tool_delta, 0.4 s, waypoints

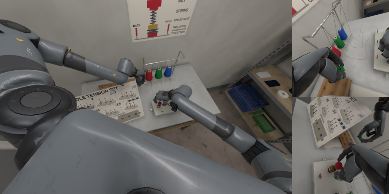R 101 639 294, 3 100 -1, -86 3 50, 21, tips 16 20 124, 26 72 125, 6 43 75, -13 40 67. L -37 580 421, 1 98 -18, -51 -15 -85, 17, tips 17 -29 124, 25 -62 124, 6 -63 124, -13 -42 56. Base. Head 22 62. Camera 741, 0 88 47, 100 0 0

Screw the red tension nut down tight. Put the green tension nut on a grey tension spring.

R500502499499501418499t500500499i500500500m500500500r500500499 L500500500500500500485t502487496i499506498m500507497r500500501 B500500500
